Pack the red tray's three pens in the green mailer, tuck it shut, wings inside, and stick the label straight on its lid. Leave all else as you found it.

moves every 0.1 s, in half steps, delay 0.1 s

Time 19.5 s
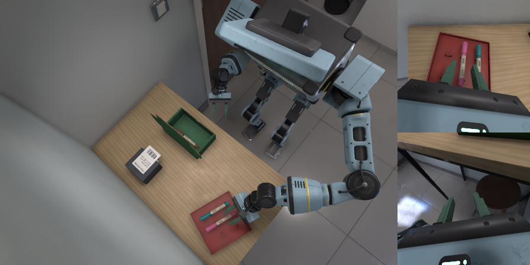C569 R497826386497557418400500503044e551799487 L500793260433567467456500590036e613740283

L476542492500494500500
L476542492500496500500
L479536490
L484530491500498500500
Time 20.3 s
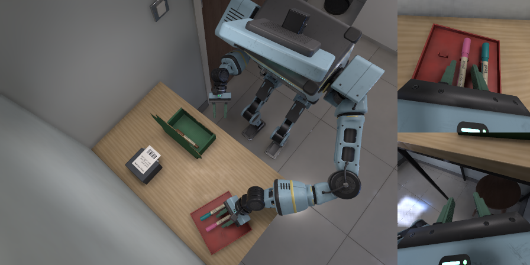C569 R496826386497557418400500503044e551799487 L493806257435567465452499588036e603748285

L500500500500500500476
L500500500
hold
hold
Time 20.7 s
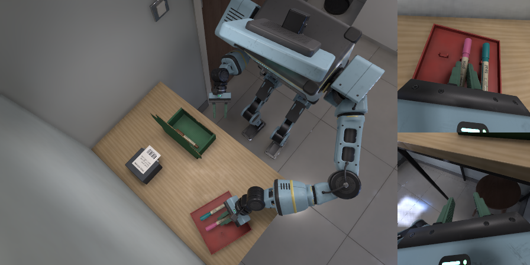C569 R497826386497557418400500503044e551799487 L493806257435567465452499588014e603748285

hold
L500500500500500500497
Le499492498
hold
hold
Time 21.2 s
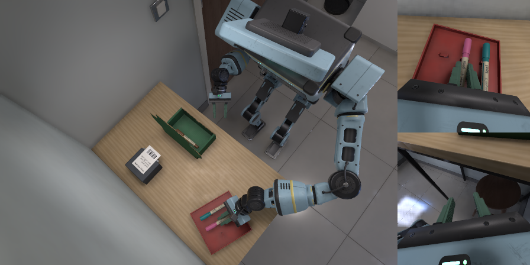C569 R497826386497557418400500503044e551799487 L493806257435567465452499588014e602747285

L500486500
L499466503499502498500
L502444513500508493500
L506430530501514487500
